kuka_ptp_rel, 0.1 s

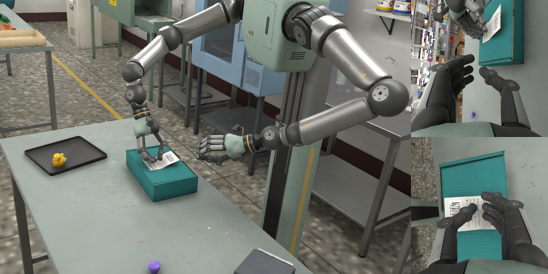R joints 64 13 -86 63 -60 10 131, 523 77 98, -19 55 -82, 98 12 -14, 8, tips 0 -13 145, 23 12 146, 0 12 147, -23 12 146. L joints -26 74 -39 127 23 -7 60, 403 224 166, 76 -49 -43, -52 -5 -85, 10, tips 0 8 144, 23 -18 147, 0 -20 146, -23 -18 147. Torso joints 867. Base. Camera 887 1344 805, -36 -83 -42, -93 36 8

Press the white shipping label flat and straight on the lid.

R: PTP_REL {A1 1.25, A2 0.13, A3 0.34, A4 2.48, A5 -1.75, A6 -2.39, A7 2.40}
R: GRIP(8.0)
L: PTP_REL {A1 -0.12, A2 0.07, A3 -0.02, A4 0.09, A5 0.16, A6 0.01, A7 -0.09}
L: GRIP(9.9)
